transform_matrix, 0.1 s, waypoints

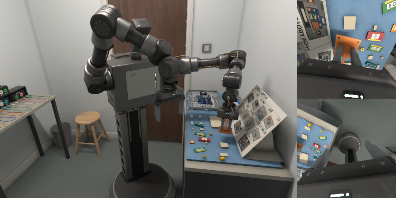R 455 -41 1108, 0 0 -100, 0 -100 0, 110. L 442 363 895, 0 -1 -100, -79 -61 0, 25. Base. Camera 1058 -462 1509, -81 43 -40, 48 88 -4
right matrix: 1.000 0.000 -0.001 0.455 0.000 -1.000 -0.001 -0.041 -0.001 0.001 -1.000 1.108; gripper: 0.110
left matrix: 0.610 -0.792 0.003 0.442 -0.792 -0.610 -0.010 0.363 0.009 0.004 -1.000 0.895; gripper: 0.025
base: 0.000 0.000 0.000

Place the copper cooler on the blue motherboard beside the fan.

right matrix: 1.000 0.000 0.000 0.455 0.000 -1.000 0.000 -0.041 0.000 0.000 -1.000 1.108
left matrix: 0.588 -0.809 0.000 0.433 -0.809 -0.588 -0.001 0.373 0.001 0.001 -1.000 0.894; gripper: 0.015
